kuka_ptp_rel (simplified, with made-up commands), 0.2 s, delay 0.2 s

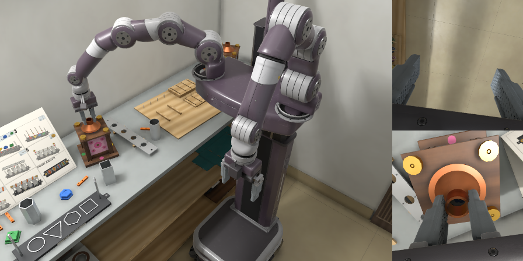R joints 47 61 22 54 0 44 63, 411 -566 195, 0 0 -100, 94 -34 0, 29. L joints 3 12 30 109 0 29 -3, 389 207 332, 0 0 -100, 0 100 0, 94. Torso joints 902. Base. Camera 960 545 1108, -57 -51 -65, -66 75 -1

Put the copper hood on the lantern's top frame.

R: PTP_REL {A1 0.06, A2 0.23, A3 0.21, A4 0.04, A5 0.00, A6 -0.48, A7 -0.06}
R: GRIP(0.4)
